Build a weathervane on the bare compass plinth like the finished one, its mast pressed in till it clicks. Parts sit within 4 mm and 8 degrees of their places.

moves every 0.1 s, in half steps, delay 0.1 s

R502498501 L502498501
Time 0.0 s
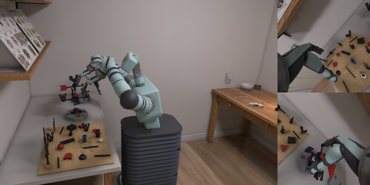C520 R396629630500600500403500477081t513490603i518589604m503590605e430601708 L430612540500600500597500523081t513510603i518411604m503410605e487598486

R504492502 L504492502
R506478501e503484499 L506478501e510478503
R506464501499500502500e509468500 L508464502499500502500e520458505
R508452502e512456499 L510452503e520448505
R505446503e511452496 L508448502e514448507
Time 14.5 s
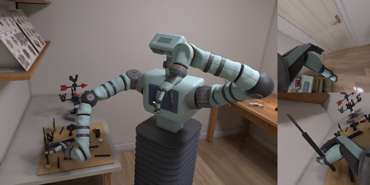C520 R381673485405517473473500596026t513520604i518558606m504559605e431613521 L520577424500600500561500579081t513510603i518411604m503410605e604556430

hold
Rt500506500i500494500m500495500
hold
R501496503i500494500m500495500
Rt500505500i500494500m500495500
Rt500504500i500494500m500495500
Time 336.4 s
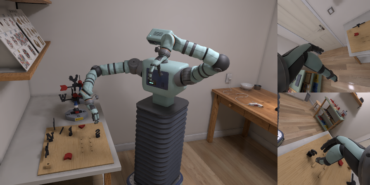C520 R428673568501600501558501419029t513518605i518560605m503560605e416610655 L518577518500600500562500579081t513510603i518411604m503410605e603556523

R518528491497490501500
R510514498
hold
hold
hold
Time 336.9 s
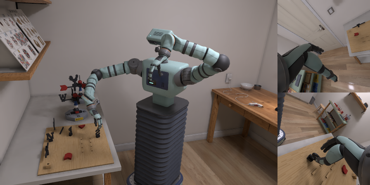C520 R432679565500600500564500423029t513518605i518560605m503560605e417615651 L518577518500600500562500579081t513510603i518411604m503410605e603556523

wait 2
R502512501
R500528500
R500534500
R502536501
R502532501
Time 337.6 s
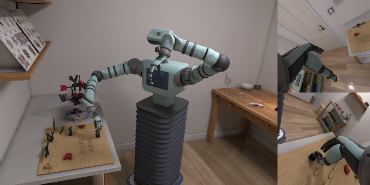C520 R432686565500600500564500423029t513518605i518560605m503560605e419620650 L518577518500600500562500579081t513510603i518411604m503410605e603556523

R502530501
R502528501
R501528503
R502528501
R502524501
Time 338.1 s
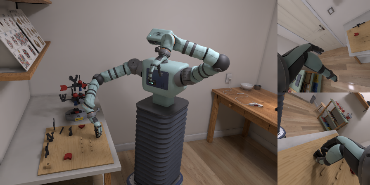C520 R432694565500600500564500423029t513518605i518560605m503560605e420624649 L518577518500600500562500579081t513510603i518411604m503410605e603556523

R501512503
hold
hold
Rt500504500i500497500m500497500
Rt500506500i500495500m500495500
Ri500494500m500495500
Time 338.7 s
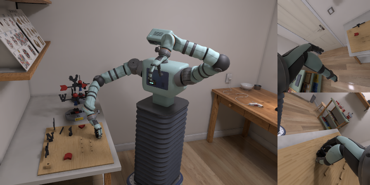C520 R432698565500600500564500423029t512519605i518560605m503560605e421626648 L518577518500600500562500579081t513510603i518411604m503410605e603556523

Rt500506500i500494500m500495500
Rt500505500i500494500m500495500
Rt500506500i500494500m500495500
Rt500506500i500494500m500495500
Rt500503500i500494500m500495500
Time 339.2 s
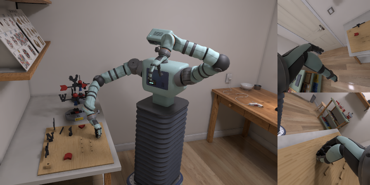C520 R432698565500600500564500423015t512524605i518551606m503552605e421626648 L518577518500600500562500579081t513510603i518411604m503410605e603556523

Rt500506498i500497499m500499499
Rt501513496i499494497m500498498
R502500501t502520493i499491495m500496497
Rt502520493i499489496
R502496501m500495498
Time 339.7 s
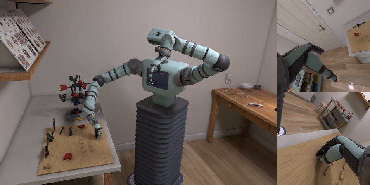C520 R432698565500600500564500423012t512526605i518549605m503550605e421626648 L518577518500600500562500579081t513510603i518411604m503410605e603556523

R502482501t502518494
R501462503i499488495m501494498e489472504
R495440513499508502500
R486424527499518502500
R477426545499526502500
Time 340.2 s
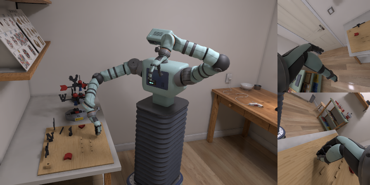C520 R431688566499600500561500420011t513527605i517550605m504550605e417617653 L518577518500600500562500579081t513510603i518411604m503410605e603556523

R470436559499532502500
R466450563500534504500
R465460565500534504500
R465468565501534503500
R464474562501534503500
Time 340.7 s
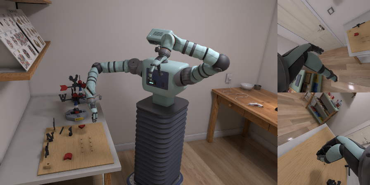C520 R422674583495600500533501406011t513526605i517550605m504550605e416602674 L518577518500600500562500579081t513510603i518411604m503410605e603556523

R464478562501534503500
R467480562501534503500
R468482560501534503500
R468484558501534503500
R473486549501528503500
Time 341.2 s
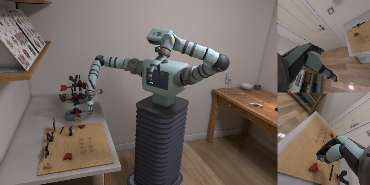C520 R413669598493600502504502400011t513526605i517550605m504550605e419593686 L518577518500600500562500579081t513510603i518411604m503410605e603556523

R479490537501522503500
R490492520502512501500
hold
hold
hold
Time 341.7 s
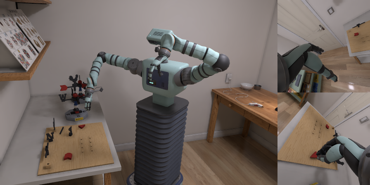C520 R408667606492600504487503401011t513526605i517550605m504550605e422588691 L518577518500600500562500579081t513510603i518411604m503410605e603556523

hold
hold
B497502500
R502498501 B486506500
B472512500
B460518500
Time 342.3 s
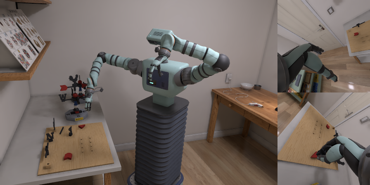C520 R409668607493600504487503401011t513527605i517550605m504550605e425588693 L519578519501600501562499579081t513510603i518411604m503410605e605556524

B453521500
Rt501517494 B450522500
B453521500
B461518500
B473512500
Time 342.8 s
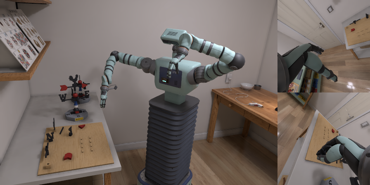C520 R438667622492600504487502401011t512526605i517550605m504550605e452588707 L549576534499600500562501579081t513510603i518411604m503410605e633556539

B488505500
hold
hold
hold
hold
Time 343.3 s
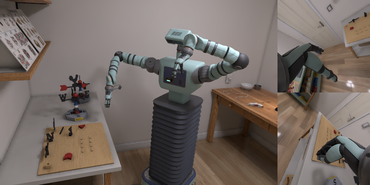C520 R441668623492600504487503401011t512526605i517549605m504550605e455588709 L551577535500600500562500579081t513510603i518411604m503410605e636556540

hold
hold
hold
hold
hold
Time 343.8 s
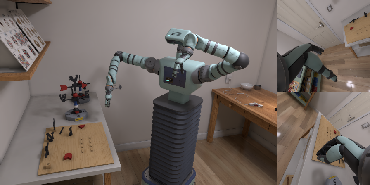C520 R441667624492600504487503401011t512526605i517549605m504550605e455588709 L552577536500600500562500579081t513510603i518411604m503410605e636556540

R491494518500510500500
R481488537501522503500
R475486550501530503500
R471486557501534503500
R467488557501536503500
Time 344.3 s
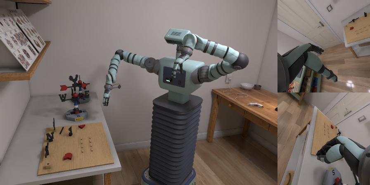C520 R437666630492600505474503404011t512526605i517549605m504550605e458584713 L551577536500600500562500579081t513510603i518411604m503410605e636556541

R465490556502538501500
R465488556502538501500
R467488557501536503500
R467488557501536503500
R469488556502536501500
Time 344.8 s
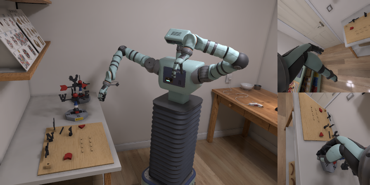C520 R427664646493599509442503419011t512526605i517549605m504550605e463576718 L551577536500600500562500579081t513510603i518411604m503410605e636556540

R468488558502538501500
R468488560502538501500
R468488558500536500500
R468488558500536500500
R469488561502536501500
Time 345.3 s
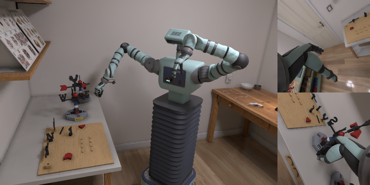C520 R418661662497599511417503444011t512526605i517549605m504550605e468571721 L551577536500600500562500579081t513510603i518411604m503410605e636556540

R471488562502536501500
R473488562500536500500
R472486564499538502500
R474486565499538502500
R475486568499536502500
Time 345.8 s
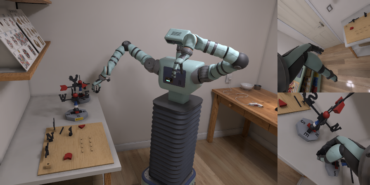C520 R409659681501599511402503480011t512526605i517549605m504550605e471566722 L551577536500600500562500579081t513510603i518411604m503410605e636556540

R476484569499536502500
R477484571497536501500
R479484572497536501500
R480482575499536502500
R479482577499536502500
